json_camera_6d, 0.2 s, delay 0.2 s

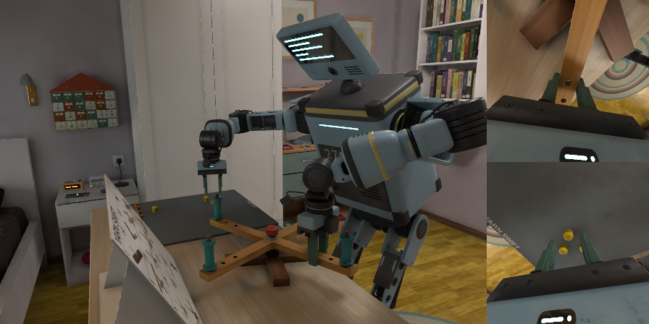R -120 115 1436, 3 97 23, -99 5 -10, 44. L 181 232 881, 3 98 22, 69 -17 70, 32. Base. Camera 482, -3 -98 -22
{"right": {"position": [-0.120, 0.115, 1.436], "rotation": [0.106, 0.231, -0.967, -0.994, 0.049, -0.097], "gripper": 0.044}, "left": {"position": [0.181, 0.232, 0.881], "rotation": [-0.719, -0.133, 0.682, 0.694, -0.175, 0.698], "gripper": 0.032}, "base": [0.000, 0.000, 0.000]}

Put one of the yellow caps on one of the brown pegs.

{"right": {"position": [-0.120, 0.140, 1.443], "rotation": [0.114, 0.225, -0.968, -0.993, 0.062, -0.103], "gripper": 0.041}, "left": {"position": [0.181, 0.232, 0.881], "rotation": [-0.720, -0.139, 0.680, 0.694, -0.175, 0.698], "gripper": 0.023}, "base": [0.000, 0.000, 0.000]}
